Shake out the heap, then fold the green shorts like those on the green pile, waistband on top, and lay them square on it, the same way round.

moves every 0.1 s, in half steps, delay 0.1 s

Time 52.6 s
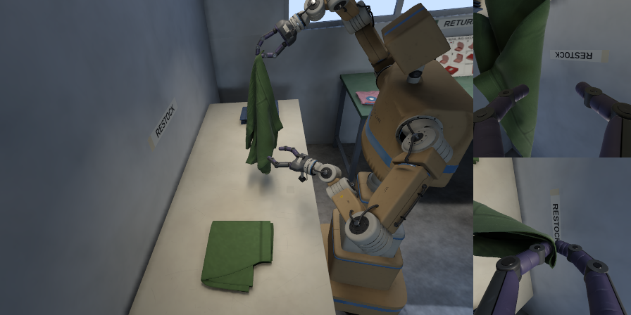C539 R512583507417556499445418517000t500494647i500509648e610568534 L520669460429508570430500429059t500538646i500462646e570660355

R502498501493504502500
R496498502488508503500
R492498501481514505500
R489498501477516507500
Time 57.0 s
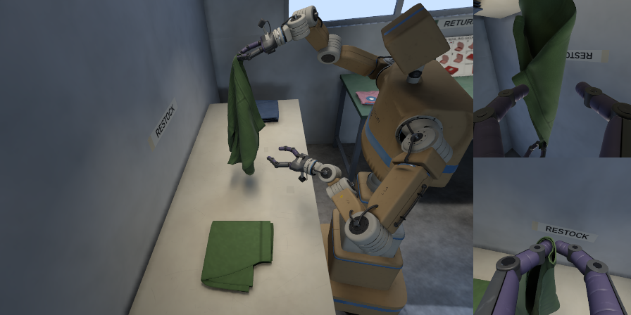C539 R492583507406534505500487599000t500494647i500509647e588595535 L520669460429508570430500429059t500538646i500462646e570660355

hold
hold
hold
hold
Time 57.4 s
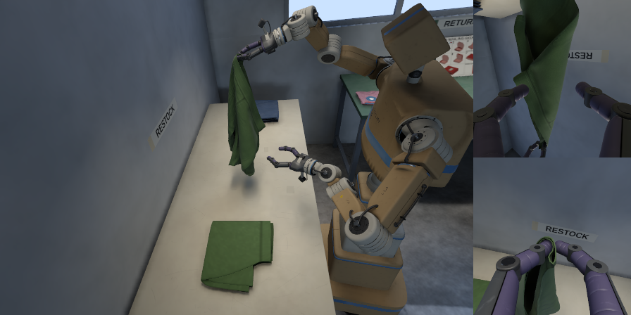C539 R492583507406534505500487599000t500494647i500509647e588595535 L520669460429508570430500429059t500538646i500462646e570660355

hold
hold
hold
hold
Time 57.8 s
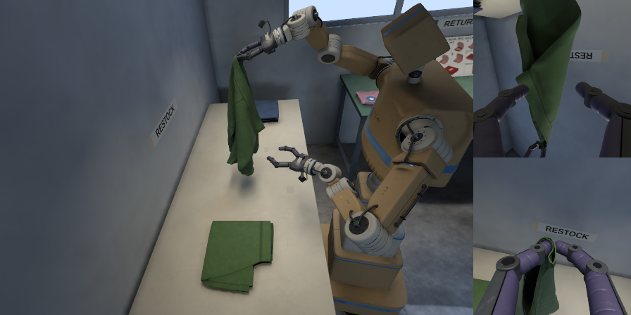C539 R492583507406534505500487599000t500494647i500509647e588595535 L520669460429508570430500429059t500538646i500462646e570660355

hold
hold
hold
hold
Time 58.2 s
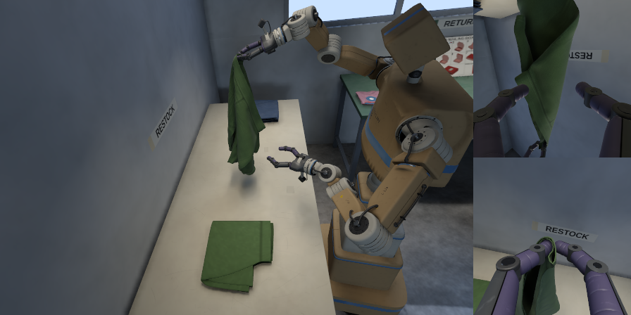C539 R492583507406534505500487599000t500494647i500509647e588595535 L520669460429508570430500429059t500538646i500462646e570660355

hold
hold
hold
hold
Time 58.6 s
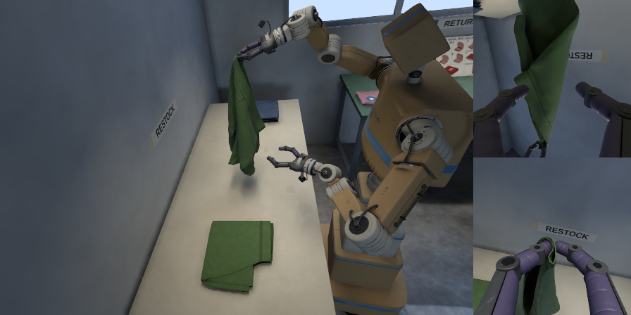C539 R492583507406534505500487599000t500494647i500509647e588595535 L520669460429508570430500429059t500538646i500462646e570660355

hold
hold
hold
hold
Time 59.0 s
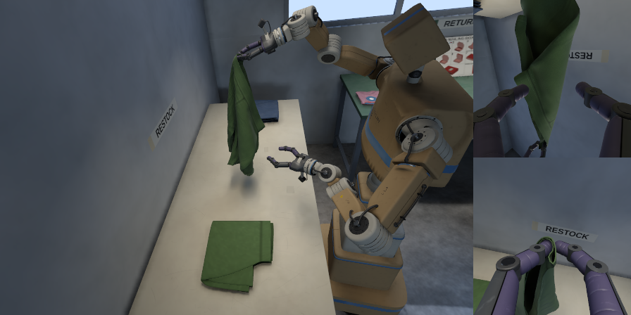C539 R492583507406534505500487599000t500494647i500509647e588595535 L520669460429508570430500429059t500538646i500462646e570660355

hold
hold
hold
hold
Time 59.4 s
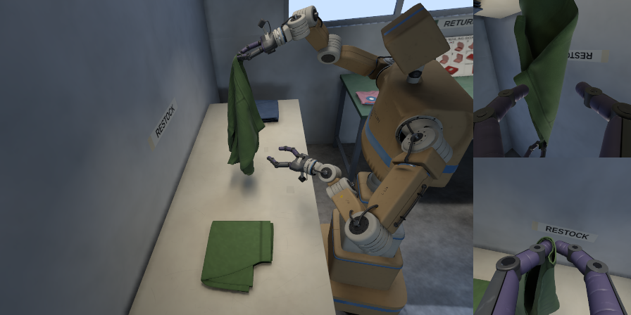C539 R492583507406534505500487599000t500494647i500509647e588595535 L520669460429508570430500429059t500538646i500462646e570660355

hold
hold
hold
hold
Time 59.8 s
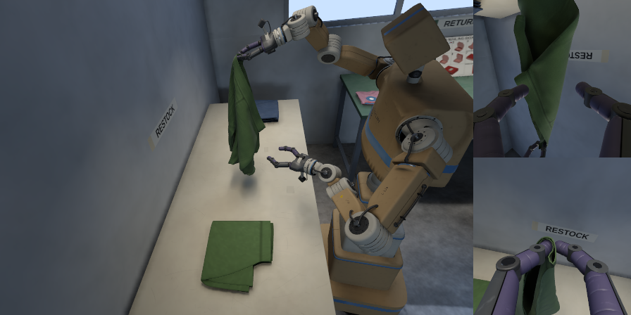C539 R492583507406534505500487599000t500494647i500509647e588595535 L520669460429508570430500429059t500538646i500462646e570660355

hold
hold
hold
hold
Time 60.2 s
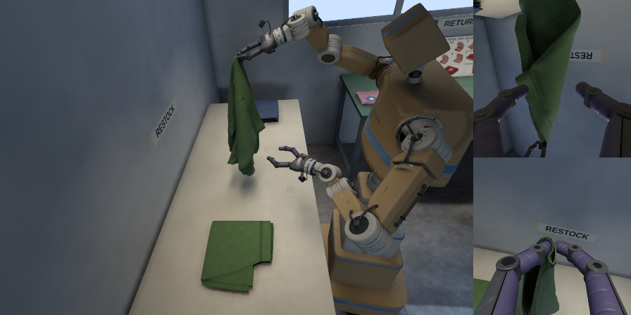C539 R492583507406534505500487599000t500494647i500509647e588595535 L520669460429508570430500429059t500538646i500462646e570660355

hold
hold
hold
hold
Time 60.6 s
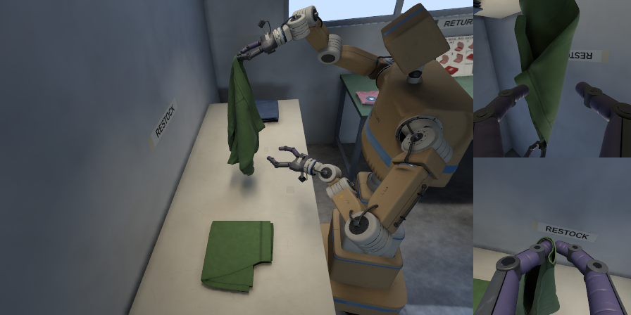C539 R492583507406534505500487599000t500494647i500509647e588595535 L520669460429508570430500429059t500538646i500462646e570660355

hold
hold
hold
hold
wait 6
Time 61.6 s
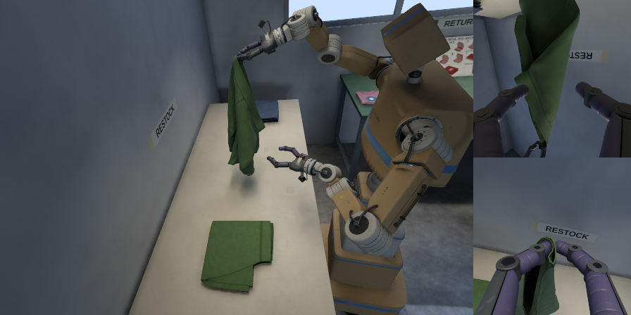C539 R492583507406534505500487599000t500494647i500509647e588595535 L520669460429508570430500429059t500538646i500462646e570660355

hold
hold
hold
hold
L504496508t500499500i500501500
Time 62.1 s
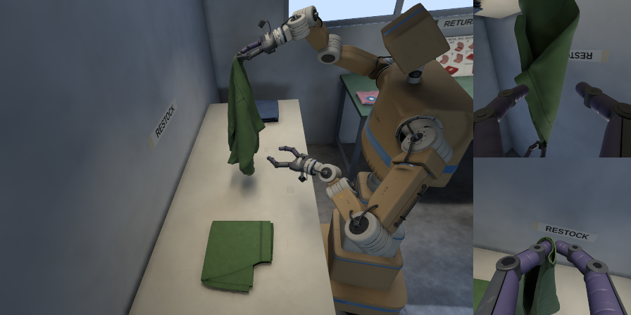C539 R492583507406534505500487599000t500494647i500509647e588595535 L520669460429508570430500429059t500538646i500462646e570660355

L502494517502498501500t500494499i500509499
L502494530502494501500t500499500i500501500
L502492542503492502500t500493499i500510498e484532556
L504490554503492505500t500501501i500497501
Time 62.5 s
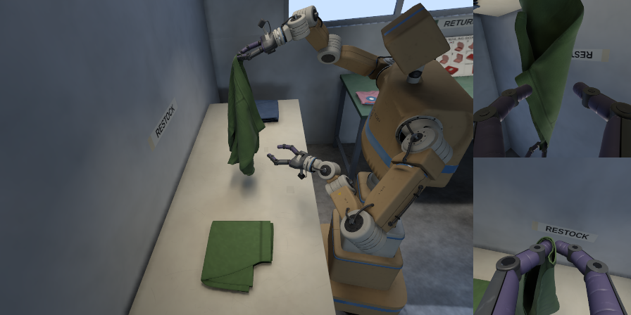C539 R492583507406534505500487599000t500494647i500509647e588595535 L520669465427507568432500427052t500535645i500467646e568663359

L502488560503490505500
L503488561503488505500i500495501
L505488562503488505500
L505486562505486507500t500501500
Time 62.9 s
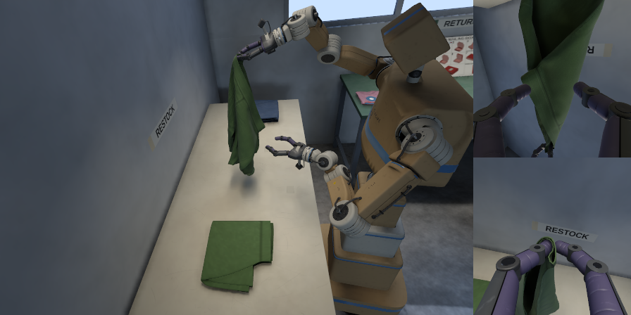C539 R492583507406534505500487599000t500494647i500509647e588595535 L519667477422502563437500422054t500535646i500465647e567672377

L506486563505486507500e513530607
L508482570505484507500e517522618
L509480573504482508500e533522620
L506482563504482508500e545522604
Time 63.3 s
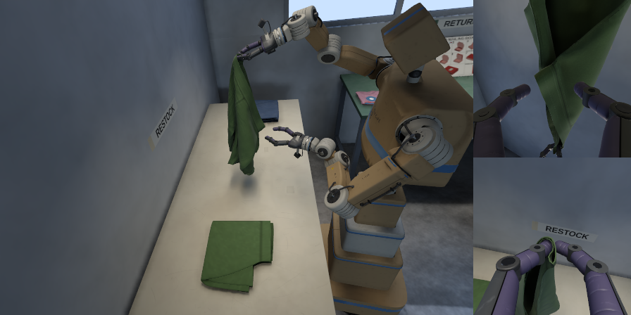C539 R492583507406534505500487599000t500494647i500509647e588595535 L520664492416496554446500416055t500536646i500464647e570680400

L500486548505482507500e547514585
L485490529503484505500e536506564
L468496515500486503500
L455498508500488500500
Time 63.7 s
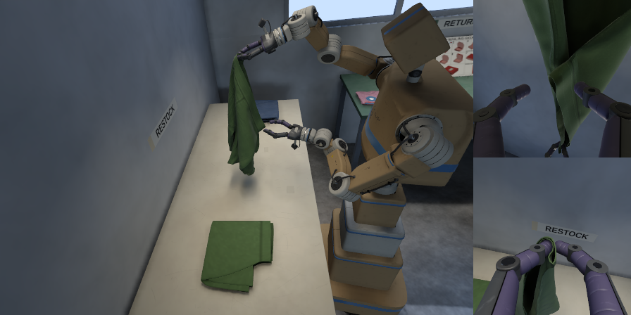C539 R492583507406534505500487599000t500494647i500509647e588595535 L517662501410491543457500410055t500536646i500464647e579683419

L455496505500488500500
L466496504500492500500
L480498502500496500500
L491496498
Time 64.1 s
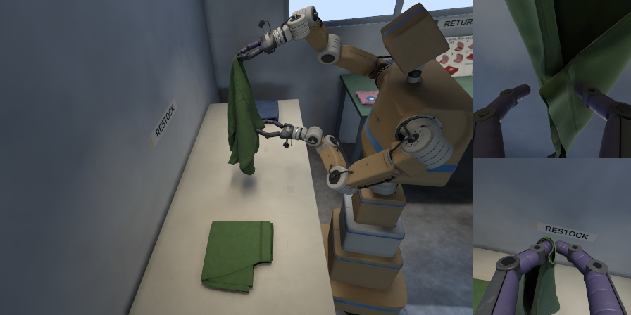C539 R492583507406534505500487599000t500494647i500509647e588595535 L508662502407491536464500407055t500536646i500464647e579680425

L500496497
hold
hold
hold
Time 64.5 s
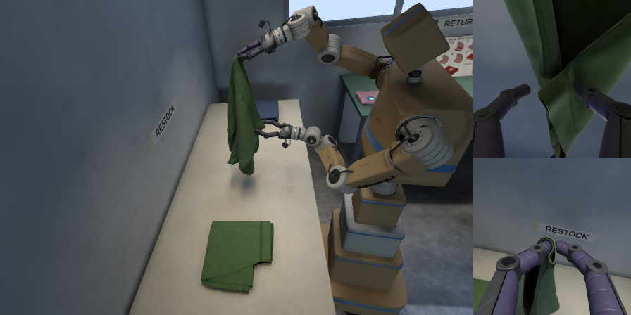C539 R492583507406534505500487599000t500494647i500509647e588595535 L507662502407491535465500406055t500536646i500464647e578680425

hold
L502498497
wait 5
Lt500495500i500505500
hold
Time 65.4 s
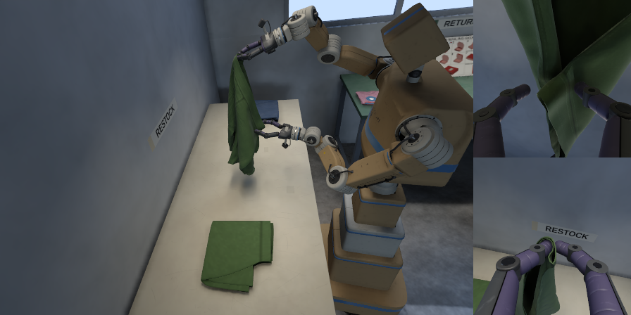C539 R492583507406534505500487599000t500494647i500509647e588595535 L507662502407491535465500407055t500536646i500464647e578680425

Lt500495500i500505500
Lt500494500i500505500
Lt500494500i500505500
Lt500494500i500505500
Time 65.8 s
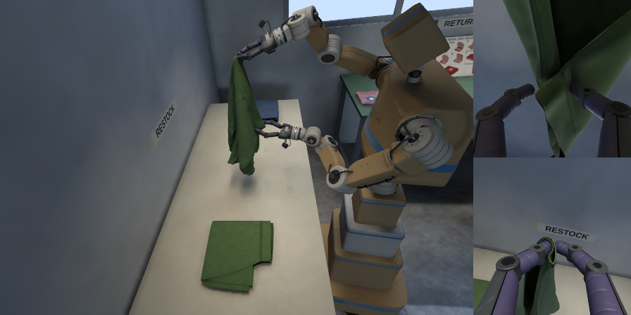C539 R492583507406534505500487599000t500494647i500509647e588595535 L507662502407491535465500406042t500529646i500471647e578680425

Lt500494500i500505500
Lt500494500i500505500
Lt500494500i500505500
Lt500494500i500505500
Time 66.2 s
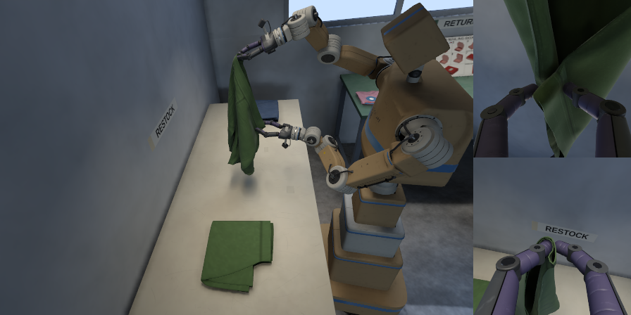C539 R492583507406534505500487599000t500494647i500509647e588595535 L507662502407491535465500406028t500521646i500476647e578680425

Lt500494500i500505500
Lt500494500i500505500
Lt500494500i500505500
Lt500494500i500505500
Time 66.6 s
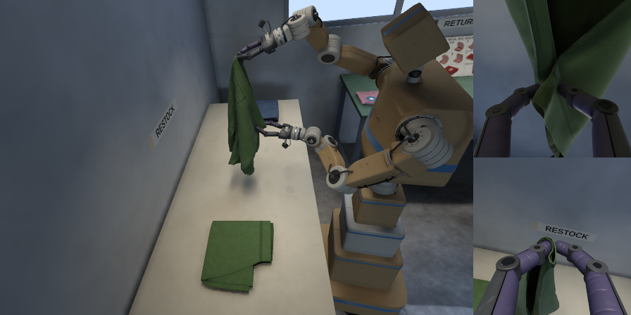C539 R492583507406534505500487599000t500494647i500509647e588595535 L507662502407491535465500406015t500514646i500482647e578680425

Lt500494500i500505500
Lt500494500i500505500
Lt500494500i500505500
Lt500494500i500506500
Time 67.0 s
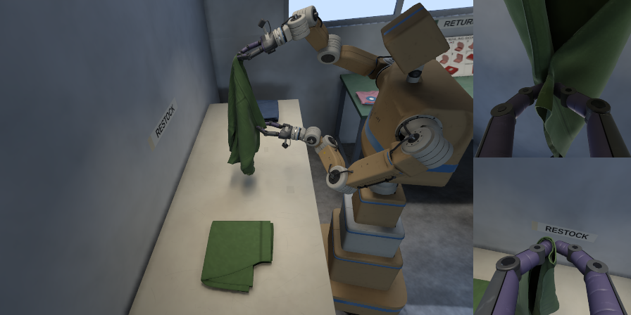C539 R492583507406534505500487599000t500494647i500509647e588595535 L507662502407491535465500406003t500507647i500487647e578680425

Lt500494499i500506499
Li500508499
Lt500490495i500512495
Lt500479488i500529484
Lt500469479i500543470
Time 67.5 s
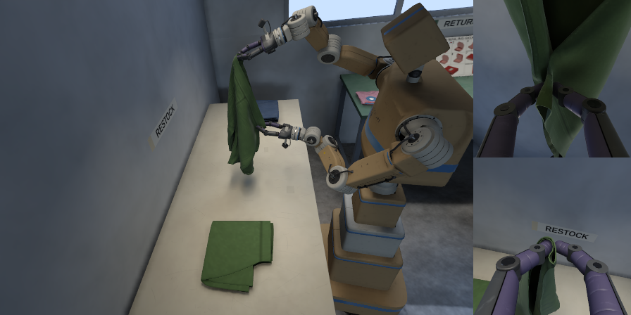C539 R492583507406534505500487599000t500494647i500509647e588595535 L507662502407491535465500406001t500505648i500488648e578680425

Lt500466476i500546466
hold
hold
hold
hold
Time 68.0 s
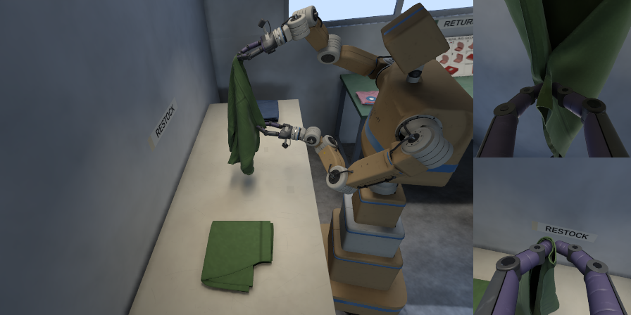C539 R492583507406534505500487599000t500494647i500509647e588595535 L507662502407491535465500406000t500504647i500488648e578680425

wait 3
Le486490499
Le471478498
Le465472496
L502496497e467472497
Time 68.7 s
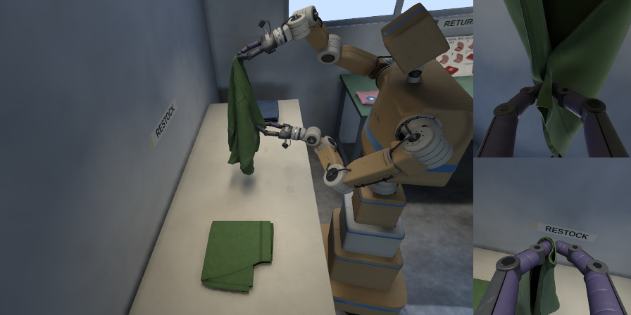C539 R492583507406534505500487599000t500494647i500509647e588595535 L507662502407491535465500407000t500504647i500488648e576678425

R506496502503498500500 L501494493498500499500
R509494507506496499500e496508505 L501492488493500499500
R513494515510494497500e495510509 L500486480486500499500
R517494524512492497500e496508515 L498480470480500500500
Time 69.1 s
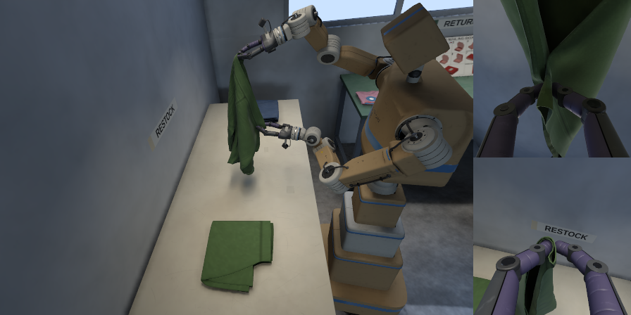C539 R493583508406535504498484599000t500494647i500509647e587596535 L507661500407493536464496407000t500504647i500488648e571674423

R519492530518490496500 L495472461474500500500
R520492533522490497500 L496470456470500499500
R522494533522490497500 L496466456468500498500
R522498533522488494500 L495466458467500500500
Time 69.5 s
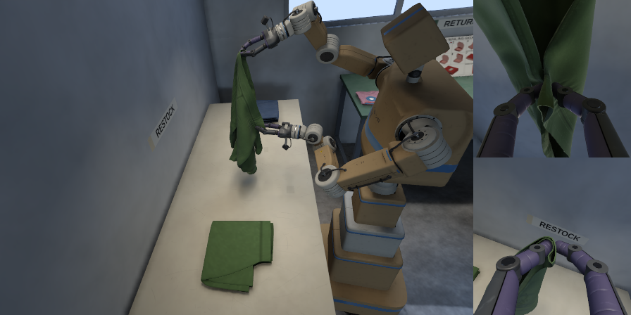C539 R496582515407536502491470595000t500494647i500509647e588596539 L505656492407501537464478409000t500504647i500488648e565671416

R524500531522488494500 L494462459469502501500
R522500530522488497500 L495460461470504499500
R522498527524488499500e521474542 L495458461470504499500
R523502526524488496500e536454551 L496456463469504501500
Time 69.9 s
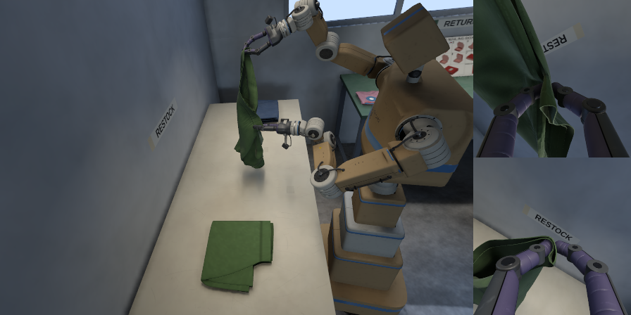C539 R500582522408538500481454587000t500494647i500509647e589595545 L503649483408510538462457418000t500504647i500488648e559665410

R525508530522488494500e533466549 L497454465467504500500e464440472
R523510526521486496500e524484541 L499454466467506500500e467440464
R520510523521486496500e518492535 L499452466470506499500e483470466
R521510522522486494500e517494531 L500450467470506499500e500504480
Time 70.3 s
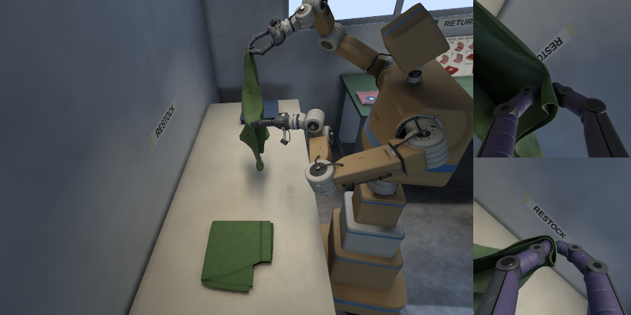C539 R504585528409541498472441576000t500494647i500509647e595589556 L501640476409519538459439432000t500504647i500488648e551653404

R522510520524486496500e515496530 L501450470469508501500e510522500
R524514519522486497500e514500531 L501448470469510501500e509520517
R522516517521486496500e513504528 L500448474470510499500e505506527
R520514516522486497500e513502525 L497446478470510499500e501496531
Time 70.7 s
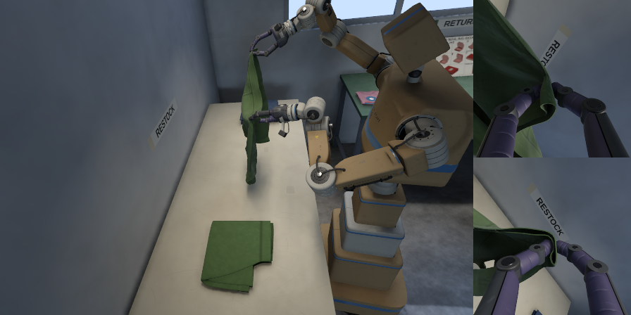C539 R508588532410544496463430561000t500494647i500509647e599588563 L500630469412529538455426451000t500504647i500488648e551653401

R520516513522486497500e516500525 L494444478469510501500e502492537
R521518512522486497500e519500525 L496444476469510501500e502486540
R521518509522486497500e519498525 L496442479470512502500e498478542
R521518506522486497500e518498522 L498440483472512501500e498470544
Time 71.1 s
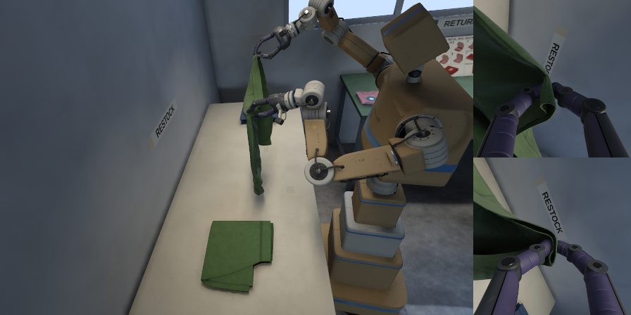C539 R511593535412546495456422545000t500494647i500509647e603588569 L498619464415538537451417473000t500504647i500488648e551650408

R519520505522484497500e518498522 L498438486472512501500e504468554
R519522502522484497500e518498519 L498440486472514501500e509470563
R517520501520486498500e516496515 L499446489474512500500e512468563
R516516500517488498500e516496512 L497452490479510501500e510464551
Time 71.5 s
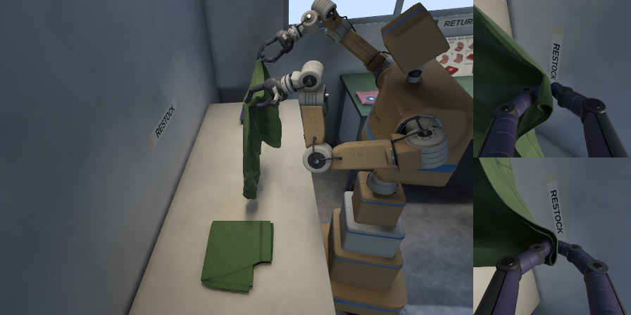C539 R515598537413549493451417526000t500494647i500509647e608587574 L497607462419546537449414497000t500504647i500488648e551643419

R512510497511492499500e512494507 L501464493483508502500e507468533
R508508496508496499500e508496503 L501476496489506501500e504478518
Re502498501 Le503490510
L502494494499500502500
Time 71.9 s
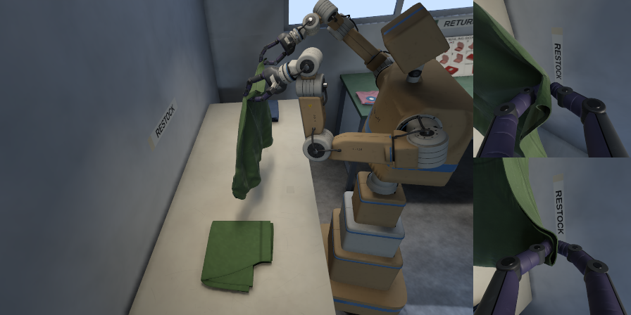C539 R517601537414550492449415516000t500494647i500509647e611585576 L497601461421550536449414509000t500504647i500488648e553637427

hold
hold
hold
hold
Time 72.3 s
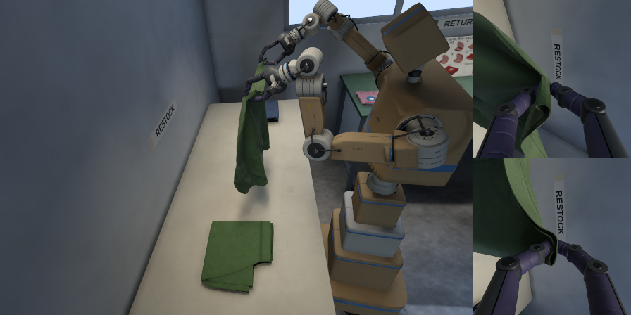C539 R516601537414550492449416516000t500494647i500509647e611585576 L497601461421550536450414509000t500504647i500488648e553636427

hold
L502496497
hold
hold
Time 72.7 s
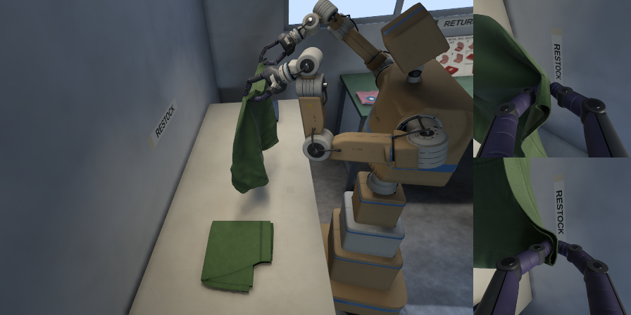C539 R516601537414550492449416516000t500494647i500509647e611585576 L497600461421550536450414509000t500504647i500488648e553636427

hold
hold
hold
hold
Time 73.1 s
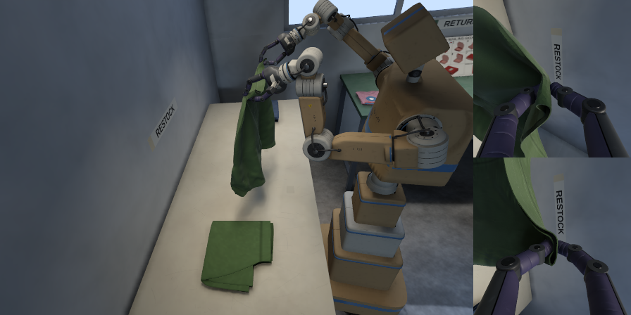C539 R516601537414550492449416516000t500494647i500509647e611585576 L497600461421550536450414509000t500504647i500488648e553636427

hold
hold
hold
hold
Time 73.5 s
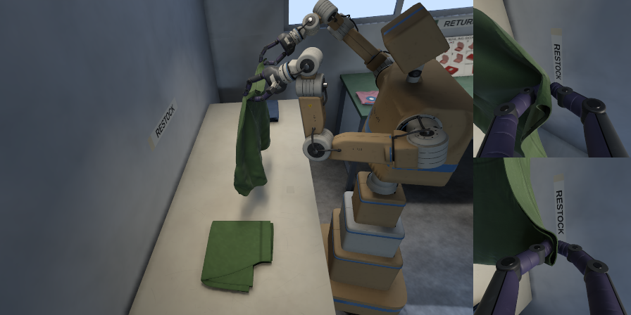C539 R516601537414550492449416516000t500494647i500509647e611585576 L497600461421550536450414509000t500504647i500488648e553636427

hold
hold
hold
hold
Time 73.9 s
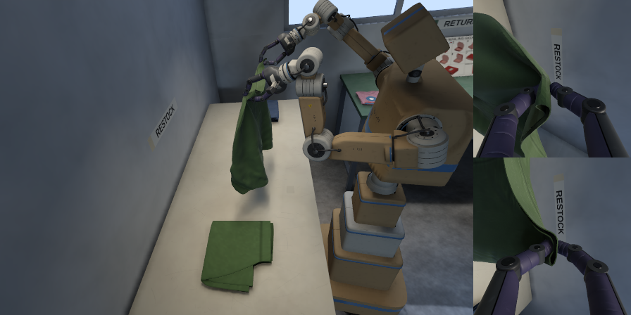C539 R516601537414550492449416516000t500494647i500509647e611585576 L497600461421550536450414509000t500504647i500488648e553636427

hold
hold
hold
hold
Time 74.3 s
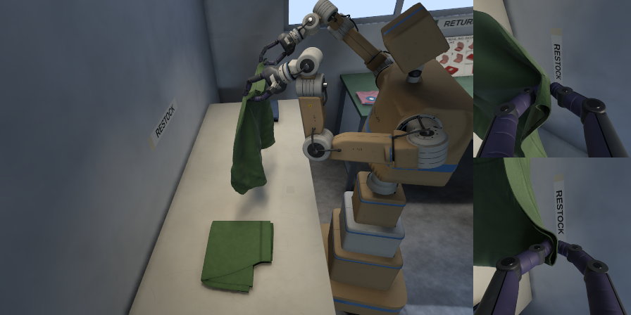C539 R516601537414550492449416516000t500494647i500509647e611585576 L497600461421550536450414509000t500504647i500488648e553636427

hold
hold
hold
hold
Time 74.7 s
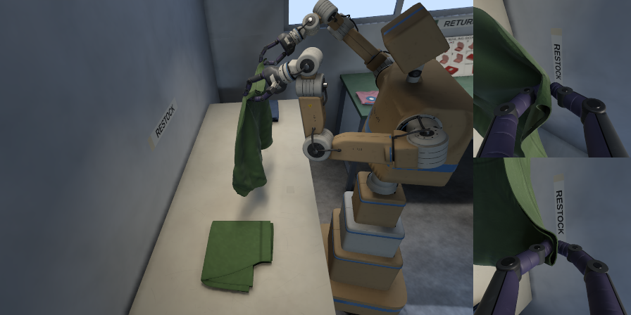C539 R516601537414550492449416516000t500494647i500509647e611585576 L497600461421550536450414509000t500504647i500488648e553636427

hold
hold
hold
hold
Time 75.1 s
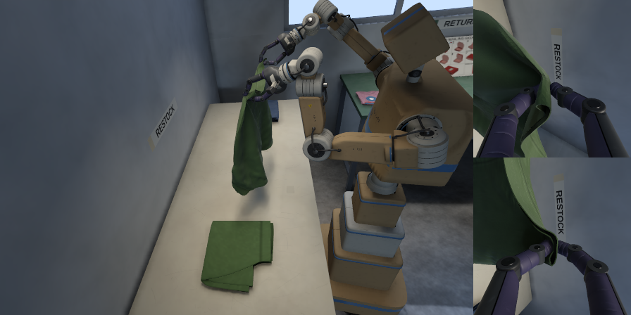C539 R516601537414550492449416516000t500494647i500509647e611585576 L497600461421550536450414509000t500504647i500488648e553636427

hold
hold
hold
hold
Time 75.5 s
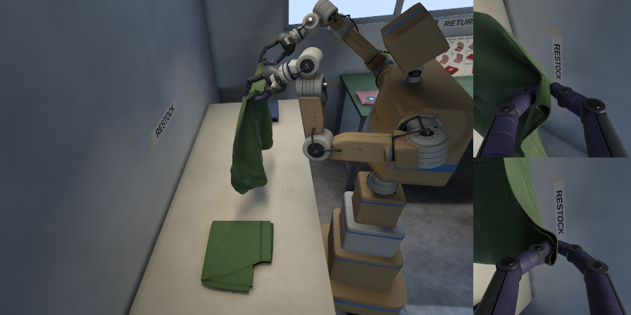C539 R516601537414550492449416516000t500494647i500509647e611585576 L497600461421550536450414509000t500504647i500488648e553636427

hold
hold
hold
hold
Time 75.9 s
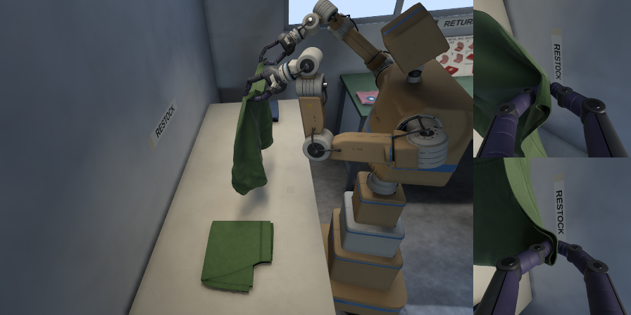C539 R516601537414550492449416516000t500494647i500509647e611585576 L497600461421550536450414509000t500504647i500488648e553636427

hold
hold
hold
hold
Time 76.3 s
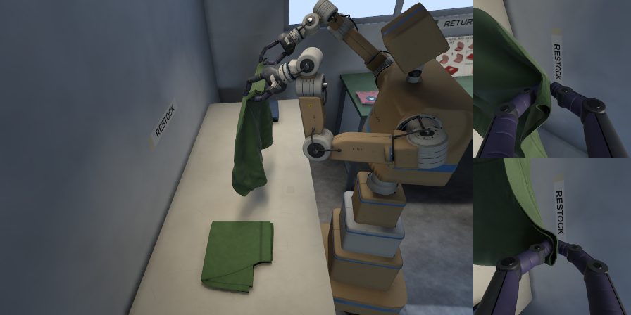C539 R516601537414550492449416516000t500494647i500509647e611585576 L497600461421550536450414509000t500504647i500488648e553636427

hold
hold
hold
hold
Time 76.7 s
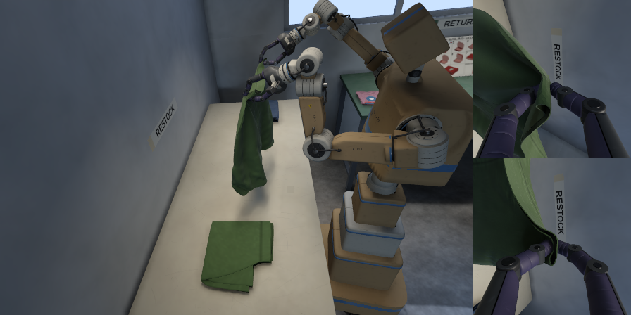C539 R516601537414550492449416516000t500494647i500509647e611585576 L497600461421550536450414509000t500504647i500488648e553636427

hold
hold
hold
hold
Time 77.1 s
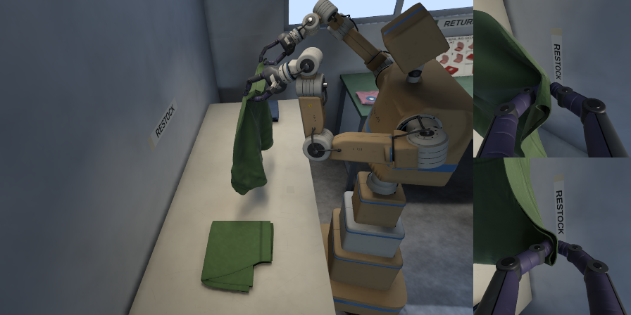C539 R516601537414550492449416516000t500494647i500509647e611585576 L497600461421550536450414509000t500504647i500488648e553636427

hold
hold
hold
hold
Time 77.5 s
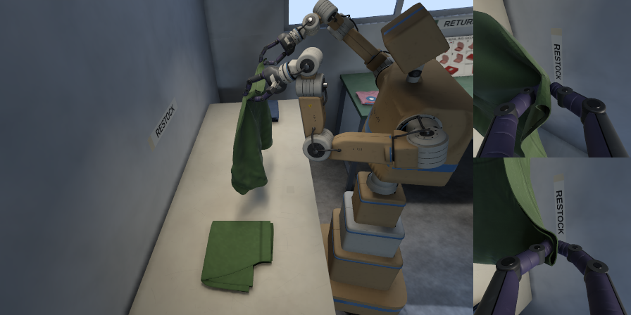C539 R516601537414550492449416516000t500494647i500509647e611585576 L497600461421550536450414509000t500504647i500488648e553636427

hold
hold
hold
hold
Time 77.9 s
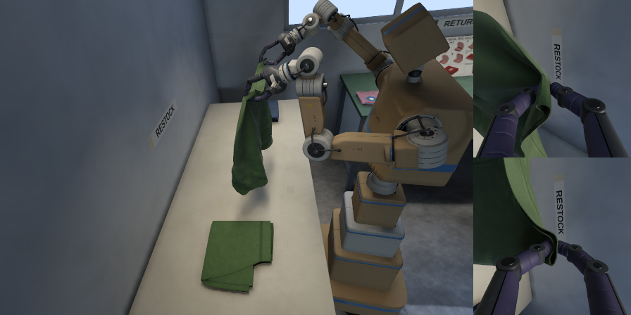C539 R516601537414550492449416516000t500494647i500509647e611585576 L497600461421550536450414509000t500504647i500488648e553636427

hold
B501493503
B502480509
B504466515
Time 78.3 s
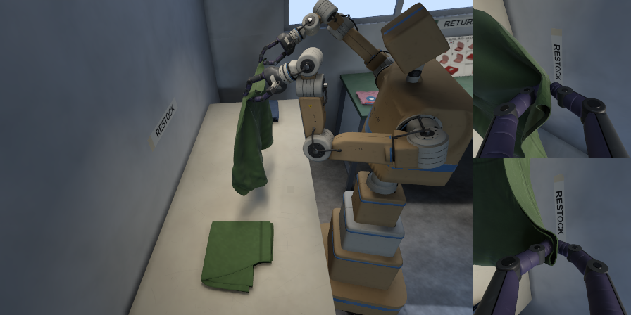C539 R516600536414550492449415516000t500494647i500509647e611585577 L497601461421550535450414509000t500504647i500488648e553636428

B506455520
B507446523
B507442525
R502496497500498500500 B507443525
